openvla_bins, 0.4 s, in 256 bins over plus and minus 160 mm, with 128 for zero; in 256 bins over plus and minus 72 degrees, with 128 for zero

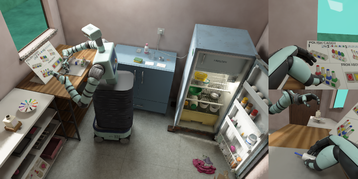R -744 -229 2206, 44 88 18, -52 42 -74, 12, tips 13 27 104, 20 51 105, 6 53 105. L -783 -169 1934, -36 -23 91, 85 33 42, 37, tips 13 -14 104, 18 -64 105, 4 -64 105. Base. Camera 2125, 3 -74 -67

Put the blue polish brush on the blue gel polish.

137 100 125 120 92 134 0 128 131 127 128 127 127 128 127 128 128 128 128 128 128 128 118 128 128 128 128 128 128 128 128 128 128 128 128
